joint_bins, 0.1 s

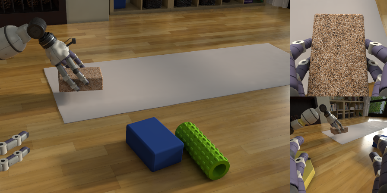R joints -3 34 -5 131 108 -57 13, 448 -119 253, 16 99 -7, 99 -16 -3, 202, tips 29 -117 235, 29 116 235, -29 116 235, -29 -116 235. L joints -1 18 28 135 25 -82 99, 568 641 109, 56 14 -82, 27 -96 2, 143, tips 29 84 235, 29 -85 235, -29 -85 235, -29 84 235. Torso joints 43. Camera 954 -978 924, -2 87 -49, 100 5 5

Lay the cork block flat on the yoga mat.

128 128 128 128 128 128 128 255 128 128 128 128 128 128 128 128 128 128 128 128 127 126 132 125 126 131 130 163 128 128 128 128 128 128 128 128 128 128 128 128 128
